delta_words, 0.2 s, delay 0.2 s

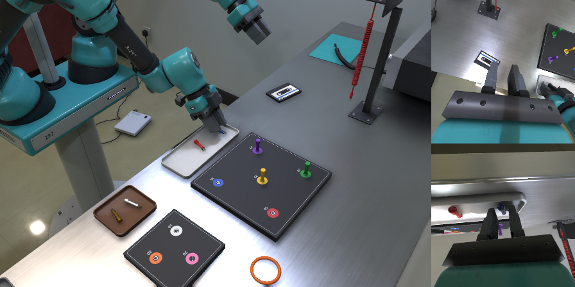R -10 665 829, 46 85 -26, 48 1 88, 23. L 124 487 1014, 64 66 -40, -53 -1 -85, 23. Camera 1543, -1 66 75, 100 2 0

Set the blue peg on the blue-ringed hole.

R down 2 tipaway 0 L right 0
